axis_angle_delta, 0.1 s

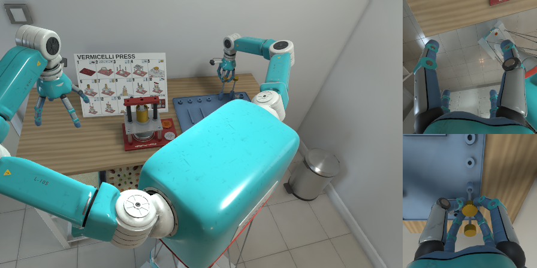R 443 -618 150, 0 -1 -100, 22 -97 1, 23, tips 0 -18 123, 17 0 123, 0 19 123, -19 0 123. L 448 206 410, 0 0 -100, 0 -100 0, 126, tips 0 73 123, 73 0 123, 0 -73 123, -73 0 123. Base. Camera -186 401 973, 39 -56 -73, -73 -67 12

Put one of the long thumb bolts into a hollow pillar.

right position: 0.0 0.0 1.6; gripper: 0.8; thumb: 0.0 1.1 -0.6; index: -1.7 0.0 -0.9; middle: 0.0 -1.7 -0.9; ring: 1.7 0.0 -0.9
left position: 0.0 0.0 0.0
base: 0.0 0.0 0.0
